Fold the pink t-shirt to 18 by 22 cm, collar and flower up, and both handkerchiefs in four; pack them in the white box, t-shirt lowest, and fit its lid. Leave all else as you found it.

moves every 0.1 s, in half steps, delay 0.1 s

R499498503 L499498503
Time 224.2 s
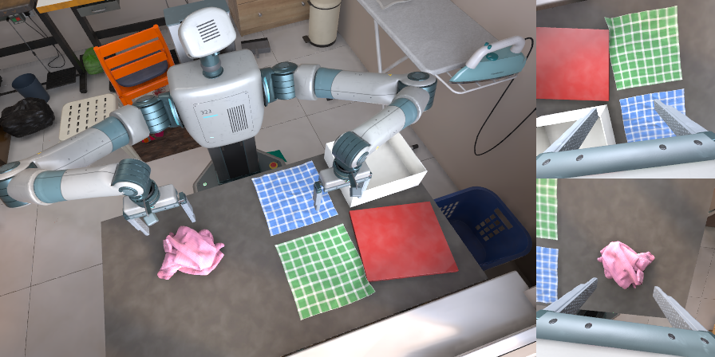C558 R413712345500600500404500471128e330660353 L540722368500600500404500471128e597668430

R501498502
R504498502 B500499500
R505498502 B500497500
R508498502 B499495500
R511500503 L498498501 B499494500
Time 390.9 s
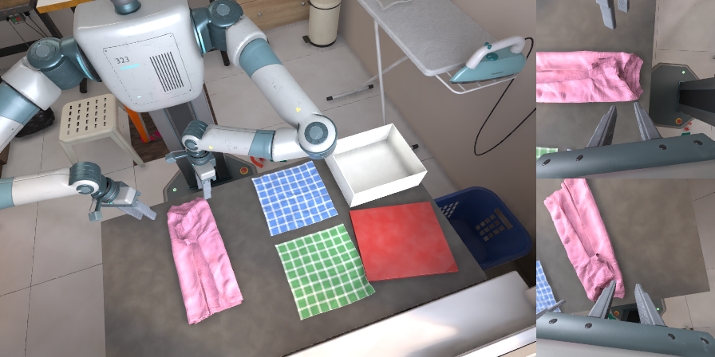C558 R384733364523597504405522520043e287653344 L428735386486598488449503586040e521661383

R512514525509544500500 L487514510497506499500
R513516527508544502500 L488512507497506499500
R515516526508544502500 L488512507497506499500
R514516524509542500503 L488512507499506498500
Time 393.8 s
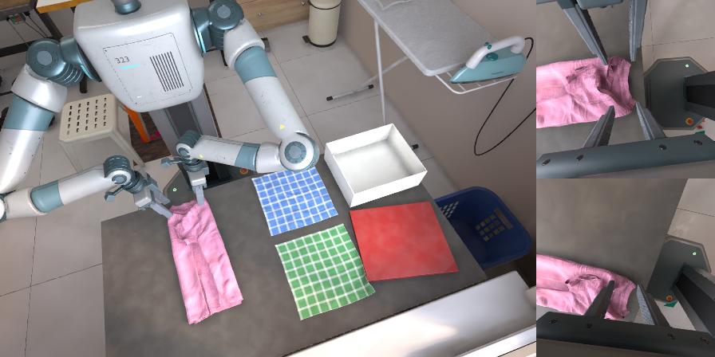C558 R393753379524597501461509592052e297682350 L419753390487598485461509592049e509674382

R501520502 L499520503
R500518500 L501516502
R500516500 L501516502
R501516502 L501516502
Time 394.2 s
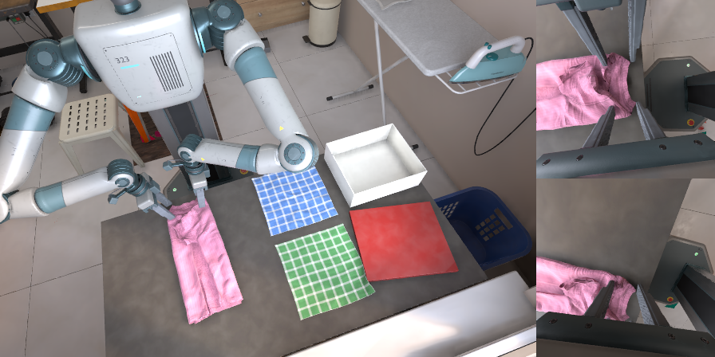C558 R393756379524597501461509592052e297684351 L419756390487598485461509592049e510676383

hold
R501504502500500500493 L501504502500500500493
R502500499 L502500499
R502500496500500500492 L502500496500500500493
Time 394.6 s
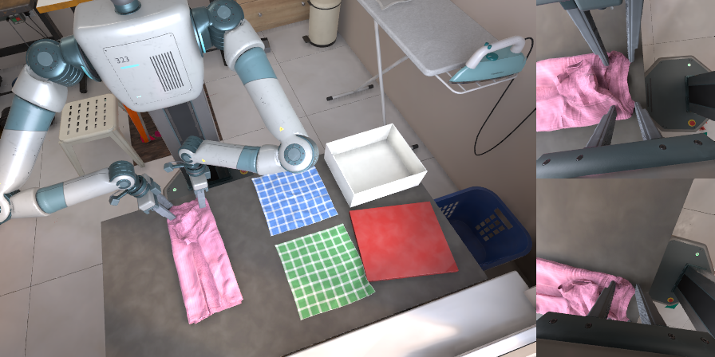C558 R393758379524597501461509592045e297684352 L419758389487598485461509592042e510677384

R503500494 L504500495
R505500493500500500493 L503500494500500500493
R504498491 L505498493
R505498493500500500492 L505500493500500500493
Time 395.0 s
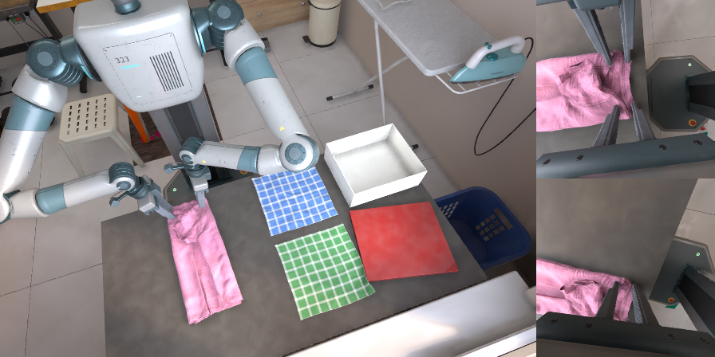C558 R394758377524597501461509592030e297684352 L420758388487598485461509592028e510677383

R505500493 L505500493
R503500494500500500494 L505500493500500500493
R505500493 L505500493
R505500493500500500493 L505500493500500500494
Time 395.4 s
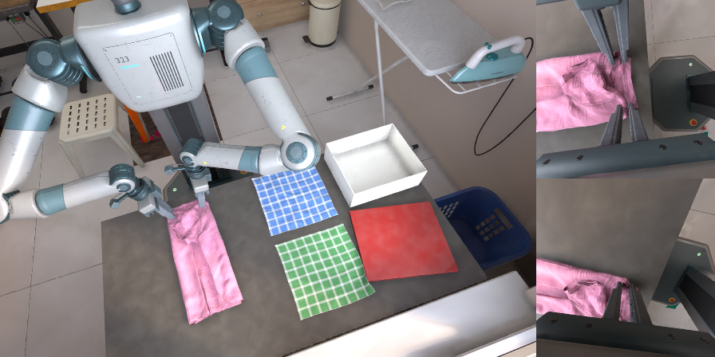C558 R394758376524597501461509592016e297683351 L421758387487598485461509592014e511676383

R505500493 L505500493
R504502491 L504500491500500500495
R504502491498500501495 L502500492
R504500491 L503500494
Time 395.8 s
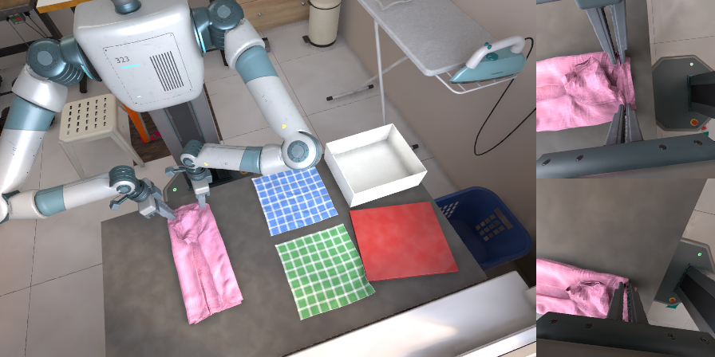C558 R395758374524597501461509592005e298683350 L421758385487598486461508592004e512675383

L502500496
hold
R502502499500500500500
hold
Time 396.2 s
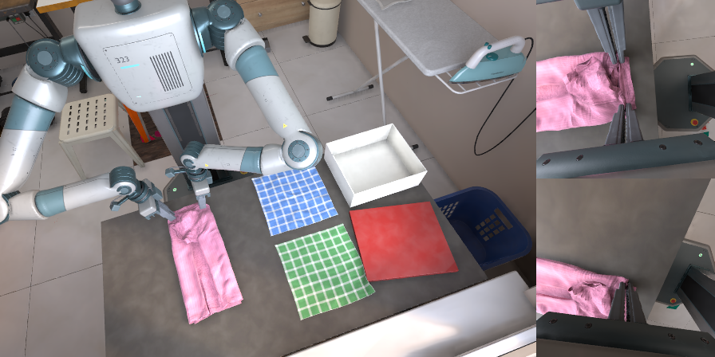C558 R395758373524597501461509592005e298683350 L421758384487598486461508592004e512674383

hold
hold
hold
R501468497 L502468496
R503436494503500501500 L505436493503500501500
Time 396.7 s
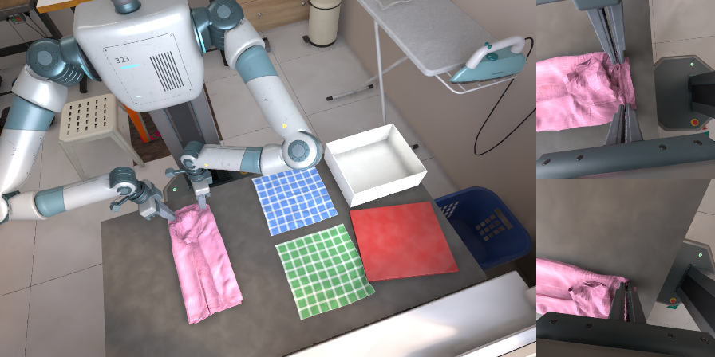C558 R395757373524597501461509592005e298683350 L421758384487598486461508592004e512674383

R507412484504500502500e512448464 L507412484
R512408477504500502500e516440459 L511408478504500502500
R516410468504500502500e519438460 L515410466504500502500
R519414457504500502500e518438462 L519414457505500502500
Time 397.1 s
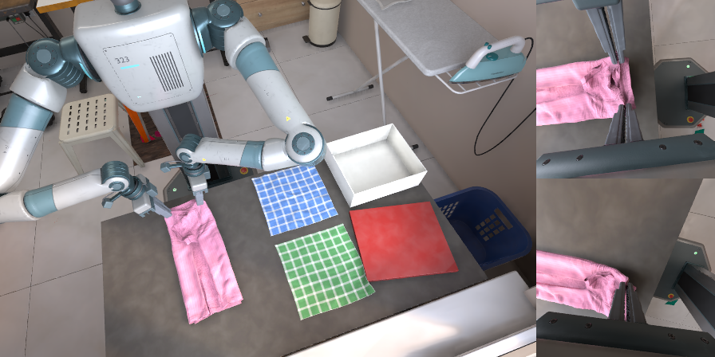C558 R397741369523597503461506592005e300672343 L423741380486598487461506592004e516661380

R523418448504500502500e519438464 L523418448
R527424439504500502500 L526424440503500501500
R531430432 L530430430504500502500
R534436426503500501500 L533436424504500502500e531430510
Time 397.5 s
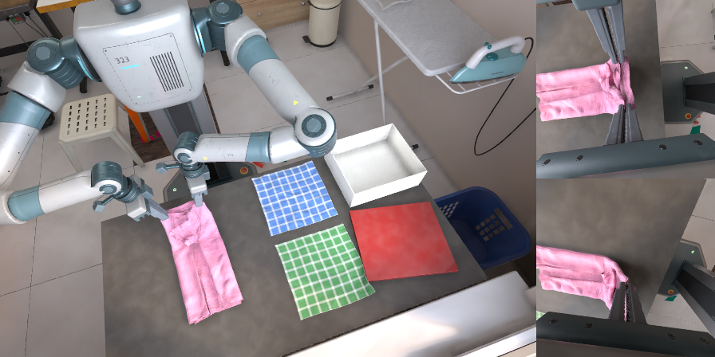C558 R401727358522597506461504592005e304662337 L428727369485598490461504592004e521647380

R534442419503500501500 L536444418504500502500
R536450413503500501500 L538452412
R538460409503500501500 L538460409503500501500
R541470406503500501500 L541468406503500501500
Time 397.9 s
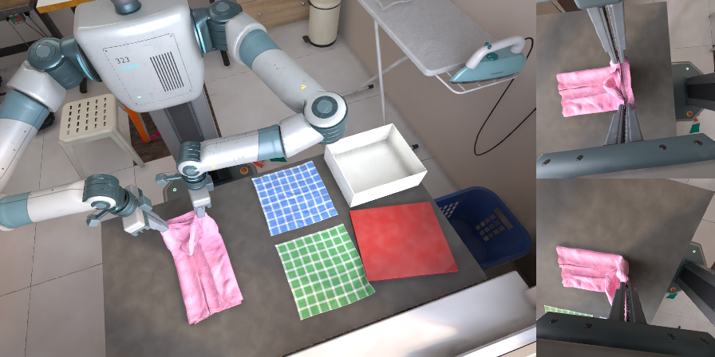C558 R408718343521597508461501592005e309655333 L434718353484598492461501592004e525638382

R542480403503500501500 L542480403504500502500
R542488403503500501500e549484481 L542488400
R541498401503502501500 L543498402503500501500
R539506402501502502500 L542506403503500501500e484506488
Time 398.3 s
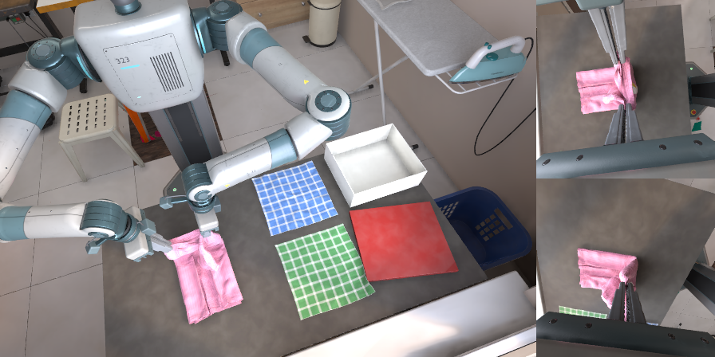C558 R415716325520597511461498592005e318652330 L442716336483598495461498592004e525636382

R539518407501500502500 L539518407e477512483
R538526409501500502500 L538526409501500502500e474522483
R536536413501500502500 L537536415501500502500e467526478
R534544419501500502500 L534544419503500501500
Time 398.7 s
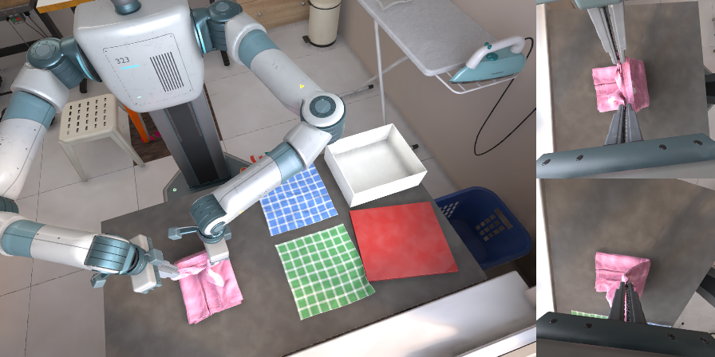C558 R422720308519597513461495592005e329653328 L449720319482598498461495592004e521639379

R531554425501500502500 L533554424
R528560431501502502500 L531560432503500501500
R524570441501502502500 L527568441
R522574449501500502500 L522572449503500501500
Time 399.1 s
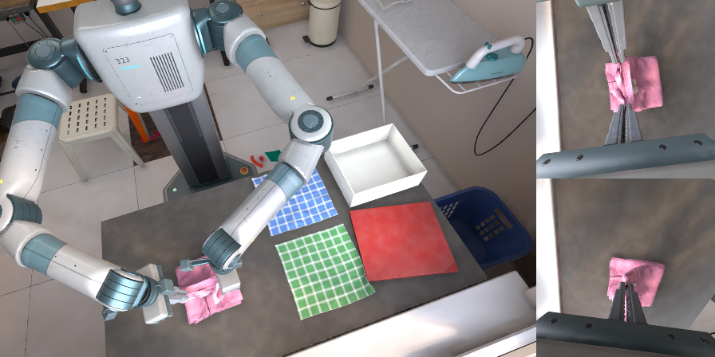C558 R427729296518597515461493592005e339656327 L454729307481598500462493592004e516644376

R516580459501500502500 L518578458
R512584468501500502500 L515584466503498501500
R508590477501500502500 L511588478
R506586485501500502500 L506584487503500501500e444552490
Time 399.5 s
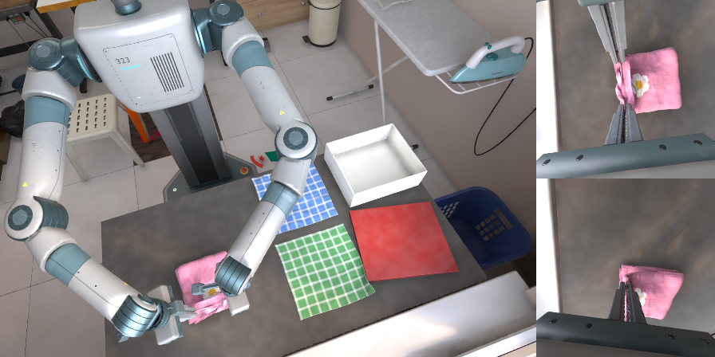C558 R431745288517597517461491592005e354663330 L457746298480598502461490592004e505656372

R502558495 L502558496
R500526500 L500526500
hold
hold
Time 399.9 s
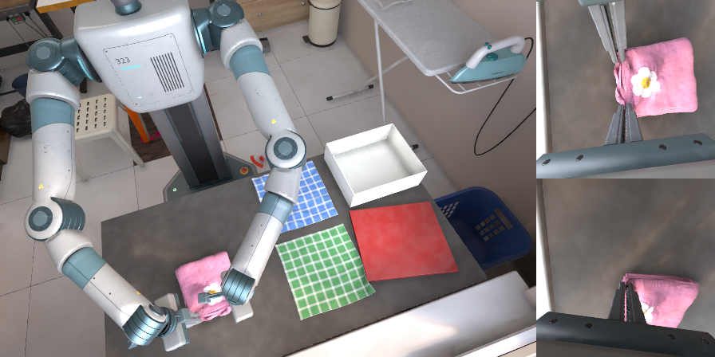C558 R431753287517597517461490592005e358667331 L458753297480598503462489592004e501660372

hold
R501500502503500501510 L500498500500500500510
R502498499503500501511 L502498499500500500512
R503496498 L501498497
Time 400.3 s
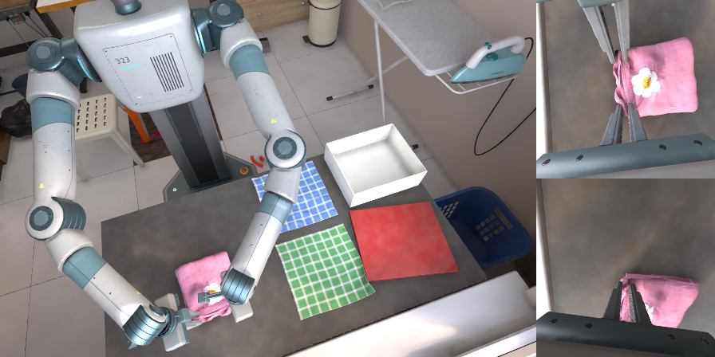C558 R431753286517597518461490592016e359667332 L458753297480598503462489592016e501660372

R501494497500500500508 L501496497500500500508
R501496497 L501496497
hold
R500498500 L502498499
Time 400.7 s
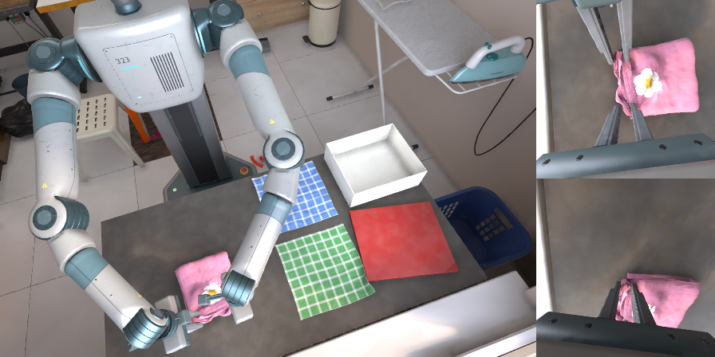C558 R432753285517597519461489591024e361667332 L458753296480598503462489592024e499660371

R498494501 L501496502
R498484501 L502484503
R496470500 L505470504
R494462501 L506460506
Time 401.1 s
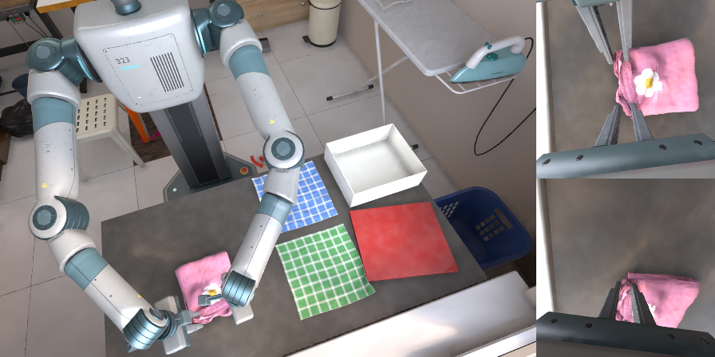C558 R431751285517597519461489591024e361665331 L459751296480598503462489592024e500659371

R492458502 L506458506
R494458501 L505458504
R494458501 L505460504
R493460499 L505458504
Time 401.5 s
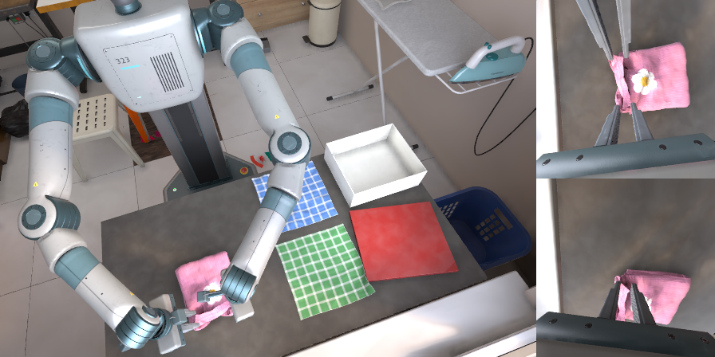C558 R431745285517597518461490592024e358663330 L460745297480598503462490592024e503656372

R491460500 L507458508
R488456502496500498500 L515456519497500499500e535470513
R482452508492500498500 L528454533494500497500
R475450509491500496500 L534452540491500496500
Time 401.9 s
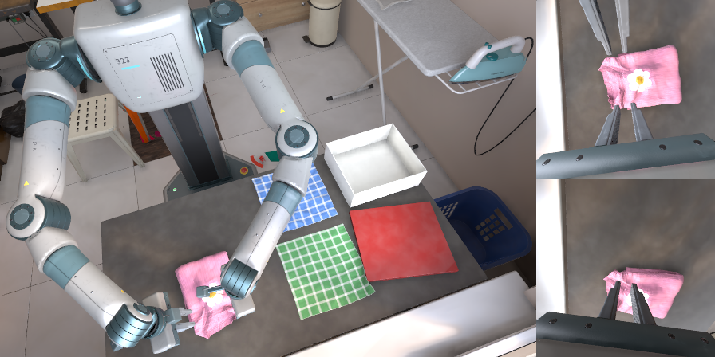C558 R428737284518597516461492592024e351659328 L462737299481598501461492592024e511650374

R475450509491500496500 L535452545489500497500
R474452508490500494500 L536452544489500497500
R477454508491500496500 L534454540491500496500
R483468507494500497500 L523468528
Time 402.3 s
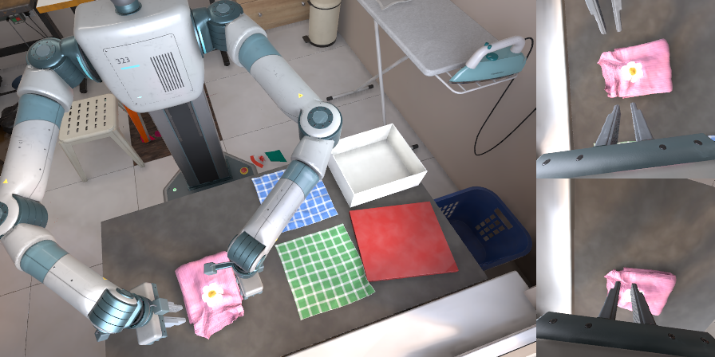C558 R424729286520597511461498592024e342656327 L468730306483598495461498592024e521645380

hold
L501496506500500500500
hold
hold
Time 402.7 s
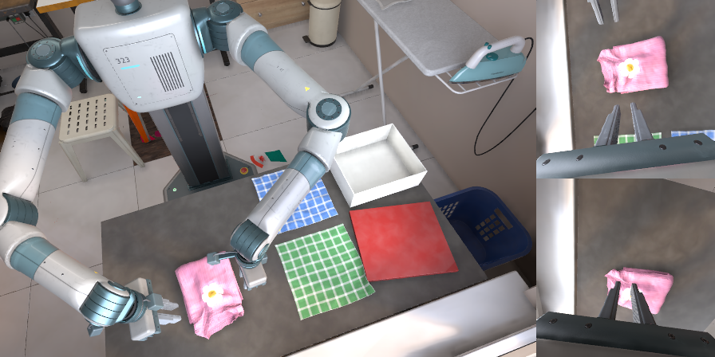C558 R423727286521597509461500592024e337654327 L470727308484598493461500592024e526642383

hold
B502506500
B505516500
B508528499
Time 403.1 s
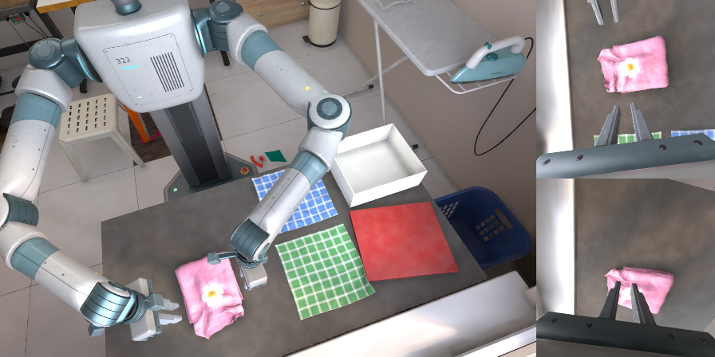C558 R425726286521597509461500592024e341654327 L472726308484599493461500592024e529642383

B511538499
B513547500
B515554500
B517558499
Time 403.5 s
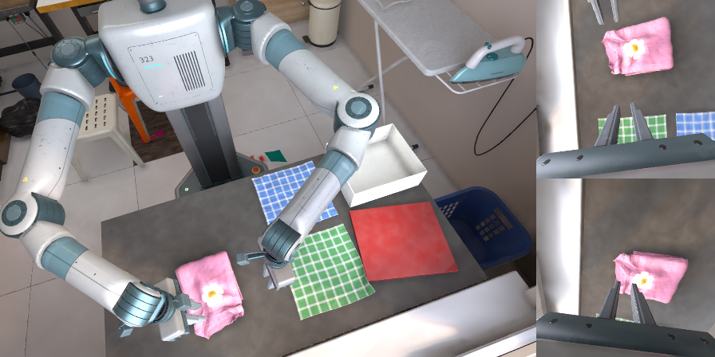C558 R446727286521597509461500592024e361654328 L494727308484598493461500592024e550643383

B518561499
B518562499
L501498502 B517561499
B516557499
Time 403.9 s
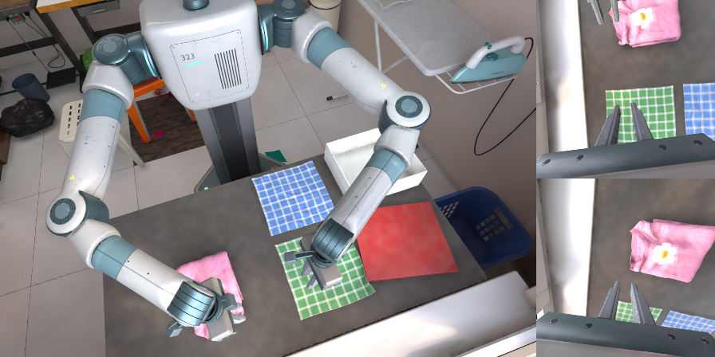C558 R470727286521597509462500592024e382654328 L518727308484598493462500592024e571642383

B514551500
B512543500
B510534500
B507524499
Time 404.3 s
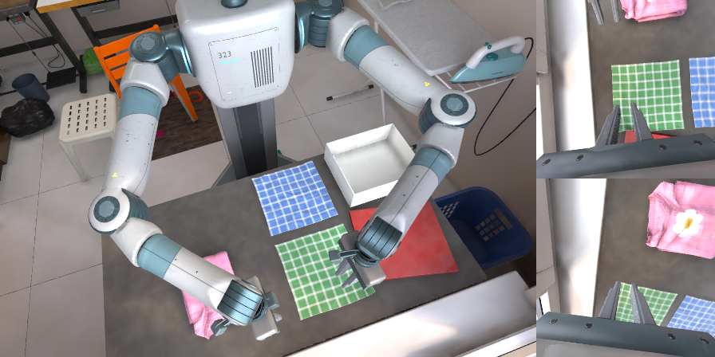C558 R493727287521597509462500592024e405654328 L540727309483598493462500592024e594642383

B504513500
hold
hold
hold
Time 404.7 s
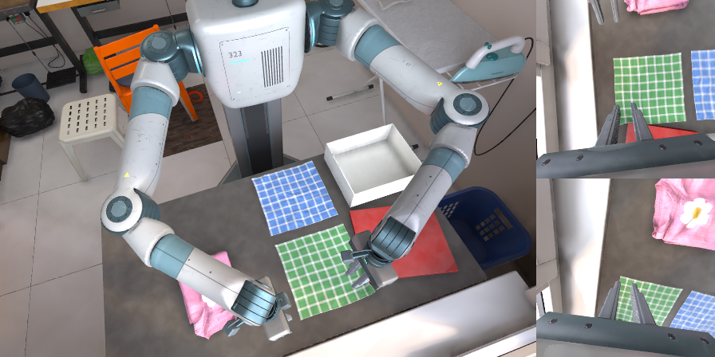C558 R497727287521597509462500592024e412654328 L544727309484598493462500592024e601642383

hold
hold
L501498502
R499488503e507494501 L499488503e495494496
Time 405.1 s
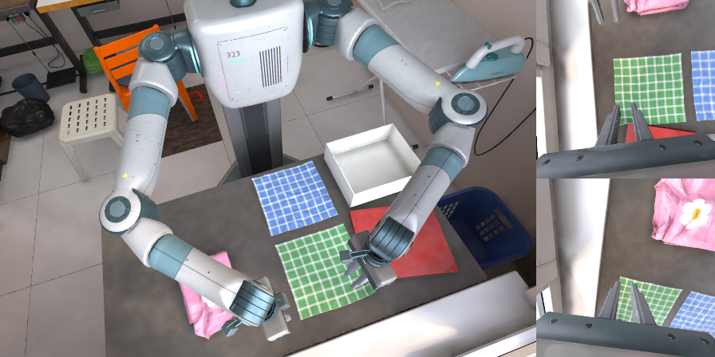C558 R497727287521597509462500592024e412654328 L545727308484598493462500592024e601642383

R497474502e507478501 L497472502e495480496
R497454502e507460501 L499454503e495462496
R499440503e506448499 L499442503e495450496
R499440503e508448498 L499440503e496450498
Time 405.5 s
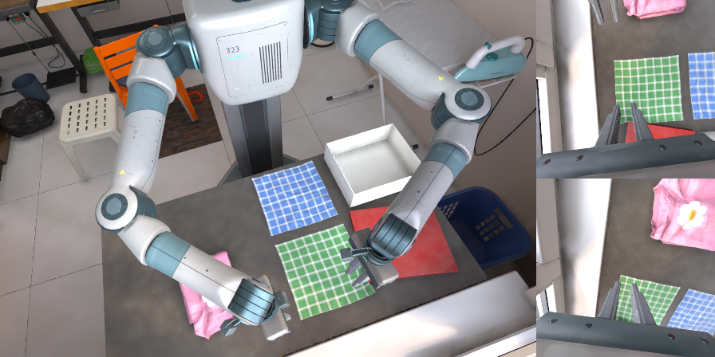C558 R497720287521597509462500592024e412648328 L545720308484598493462500592024e601636383

R499444503e509452500 L499444503e495454496
R499444503e509452500 L501444502e495454496
R501448502e509452500 L501448502e495454496
R499454503e509456500 L499454503e494458497
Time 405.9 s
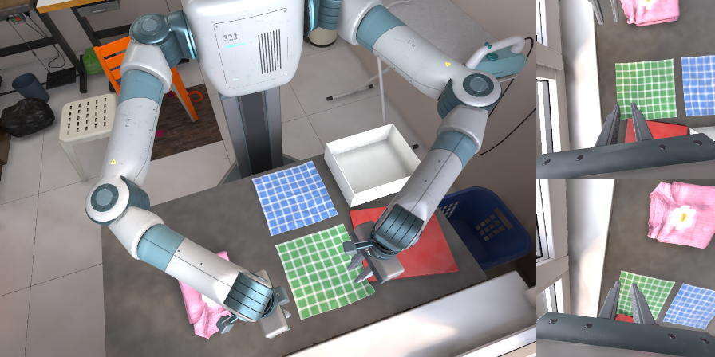C558 R497711287521597509462500592024e412641328 L545711308484598493462500592024e601629383

R499458503e510458501 L499458503e493460495
R499464503e510464501 L498466501e493466495
Re510480501
hold
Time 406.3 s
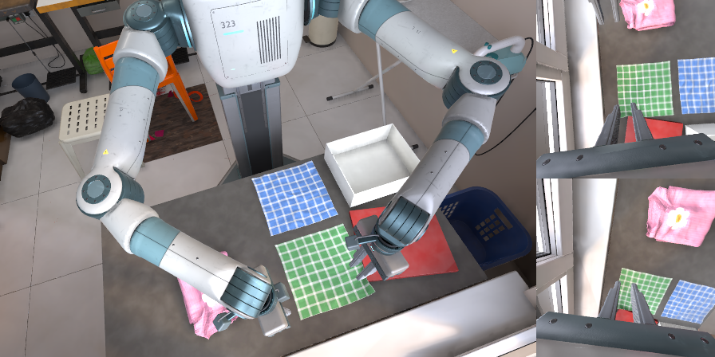C558 R497704287521597509462500592024e412632328 L545704308484598493462500592024e601620383

L499498503
hold
hold
R501498506500498500500 L500498504500498500500
R515508526498486501500 L505506502498486501500
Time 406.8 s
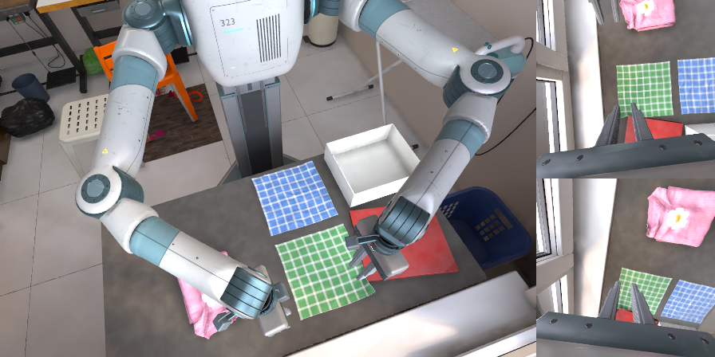C558 R497704287521597509462500592024e412632328 L545704308484598493462500592024e601620383

R530520549497474502500 L512518500498474501500
R541528564495464503500 L517528502498464501500
R546528568492460502500 L517530502498460501500
R547530570492460502500 L517530502498460501500
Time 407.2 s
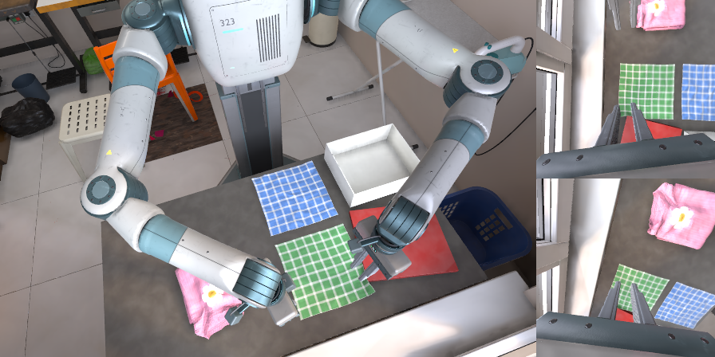C558 R502708295518598510447501585024e416634329 L547708308485598490447501585024e603623385

R547530570495460503500 L516530500498460501500
R545530571495460503500 L516530500498460501500
R544530569495460503500 L516530500498460501500
R544530569494462501500 L518530499497460499500e500514504
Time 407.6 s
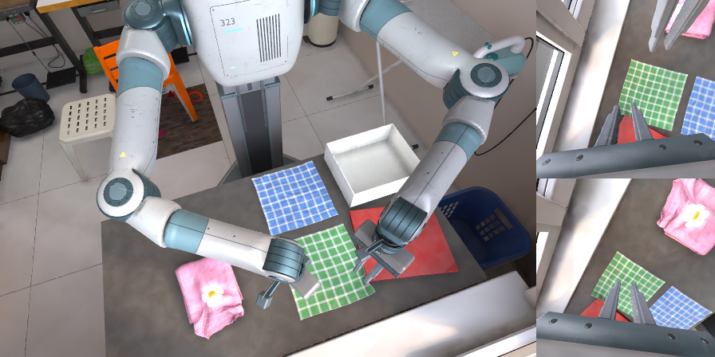C558 R510713305515598510430503571024e421637329 L549713308487598486430501571024e604625386

R544530569494462501503 L516528500497462499503e499512503
R544528569495462503500 L517530502497462499500e499514503
R544530569495460503500 L516530500498460501500
R546530568495460503500 L516530500498460501500
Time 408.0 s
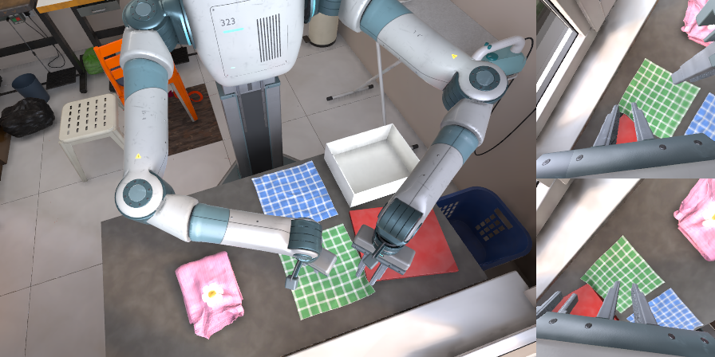C558 R518719318511599509415505552027e428640330 L553719308491598482415502552027e605627387

R544530569494460501500 L516530500498460501500
R544530569492460502500 L516528500497460499500
R544530569494460501500 L516530500498460501500
R544530569495462503500 L514530501498462501500
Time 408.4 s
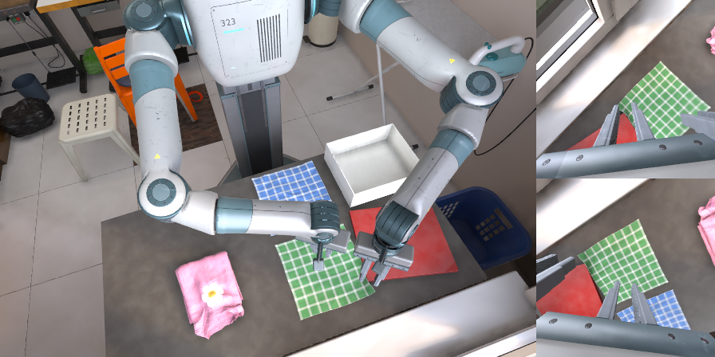C558 R526725330507599507404505529027e438643333 L556725307495598479404501529027e605631388

R543528568495462503500 L516530500498462501500
R544528569493462504500 L516528500497460499500
R544530569492460502500 L516528500497460499500e487522498
R544530569494460501500 L516528500497460499500e486520496
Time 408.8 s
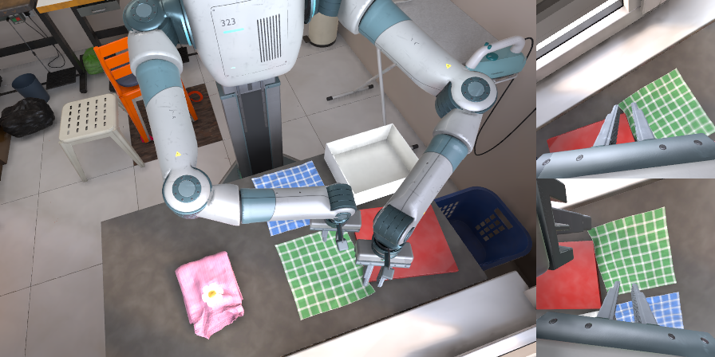C558 R534730342503600505400503505027e449645336 L559731307500598478400501505027e604635389

R543530568494460501500 L516530500498460501503e486520496
R543530568495462503500 L514530501498460501500
R539528565495464503500 L515528498497464499500
R528518546497474502500 L510518501497476499500
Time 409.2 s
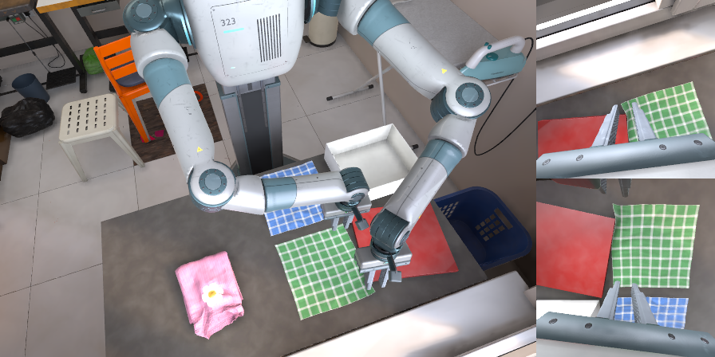C558 R543736354501600502402501480027e460648341 L563736307505597477402500480030e602639389

hold
L498498501500496500500
hold
hold
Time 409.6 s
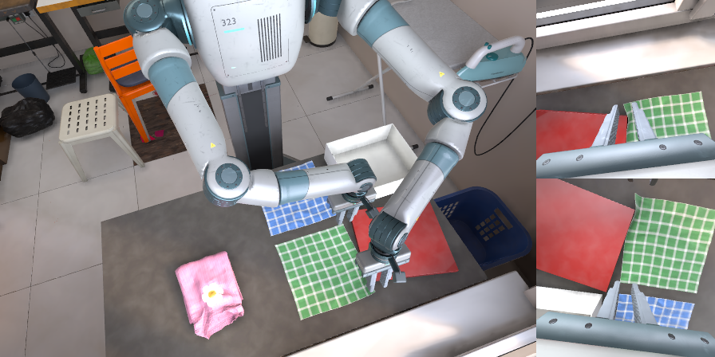C558 R547739360500600500405500469027e466649345 L564739307508597477405500469030e601641389

hold
hold
hold
R497498502
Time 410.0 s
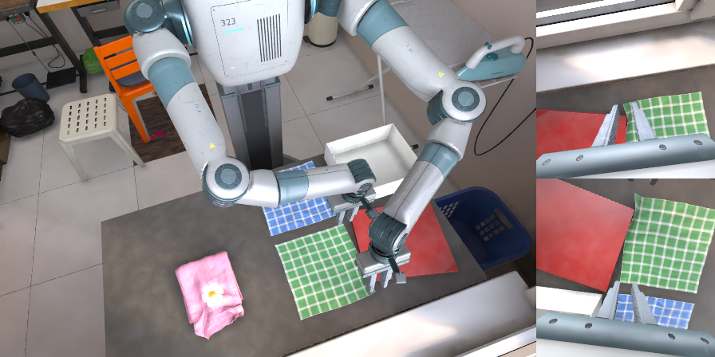C558 R547739360500600500405500469027e466649344 L564739307508597477405500469030e601641389

R494498501 L495496503
hold
hold
hold
R494526501 L498526501
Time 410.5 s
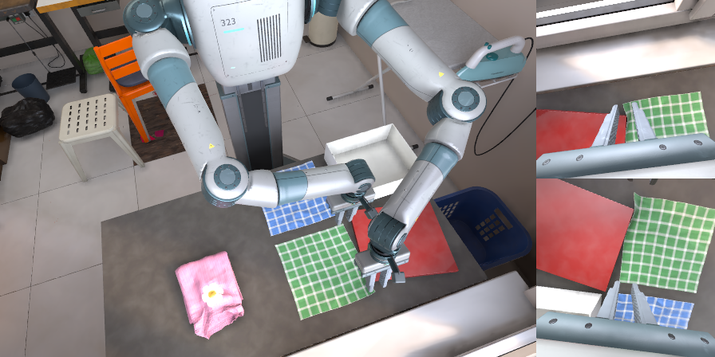C558 R546739360500600500405500469027e465649344 L564739307508597477405500469030e601641389

R492556502 L497554502
R490580503 L495576503
R494580501 L497576502
R494560501 L499556503e475532496
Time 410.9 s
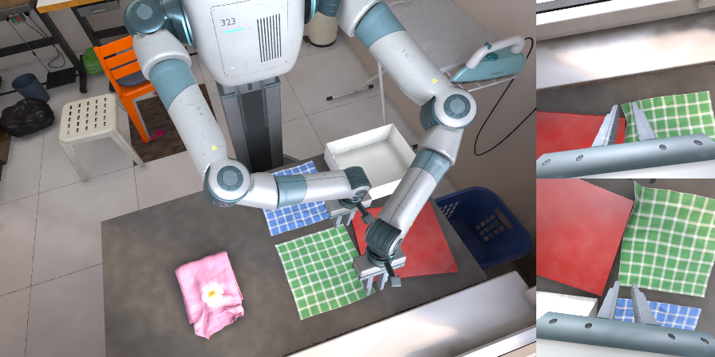C558 R545751360500600501405500469027e466655348 L563750307508597478405500469030e597648389

R497538502 L498536504
R498520501 L499520503
R498518501 L497516502
R498516501 L498516501
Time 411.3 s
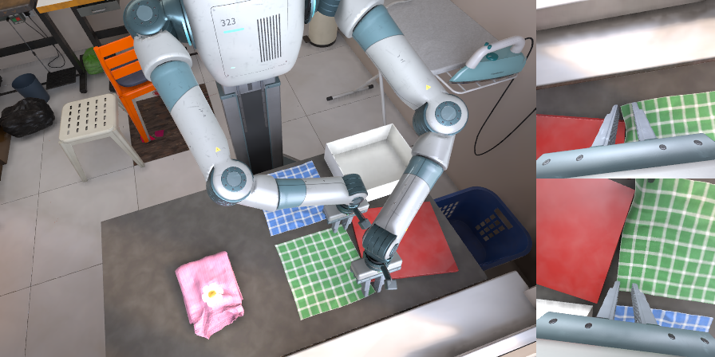C558 R545757360500600500405500469027e466658349 L563756307508597478405500469030e595650388

R498516501 L497514502
L498510501
R497504502499500498495 L497502502498500501495
L496498500
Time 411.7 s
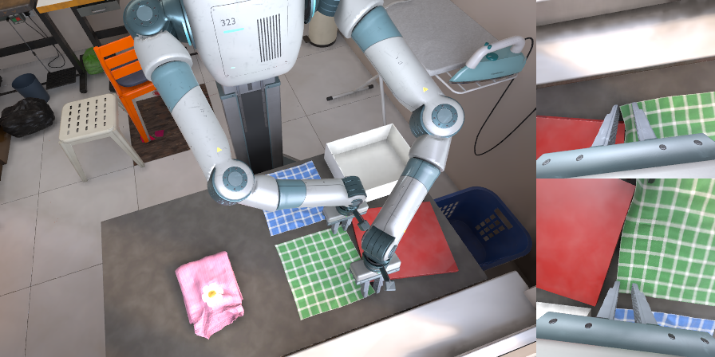C558 R545759360500600500405500469026e466660351 L563758307508597477405500469030e594652388

R494502501500500500496 L496498500500500500494
R493502499 L493498499
R491502500500500500495 L493498499499500498496
R490502499 L493498499
